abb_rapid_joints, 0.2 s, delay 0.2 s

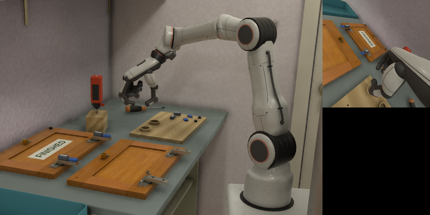R joints 46 10 94 14 74 -91, 530 -305 926, -4 4 -100, 97 23 -3, 23, tips 23 31 158, 25 90 157, 9 62 105, -14 57 94, -30 55 85. Torso joints 317. Camera 274 1383 1391, 10 -96 -26, -99 -11 3
MoveAbsJ [45.8,10.0,93.6,14.5,74.2,-91.4], vmax, fine, tool0;
g_MoveTo 23.0;
Set_thumb [22.7,31.3,157.6];
Set_index [24.6,89.6,156.5];
Set_middle [8.8,61.7,105.4];
Set_ring [-14.3,57.0,93.6];
Set_little [-30.4,55.3,85.0];
Set_torso [317.1];

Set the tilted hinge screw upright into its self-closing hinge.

MoveAbsJ [39.7,4.9,102.2,13.5,79.5,-96.6], vmax, fine, tool0;
g_MoveTo 11.3;
Set_thumb [24.0,42.3,155.0];
Set_index [25.5,86.1,156.5];
Set_middle [9.0,61.7,106.0];
Set_little [-29.9,54.9,84.7];
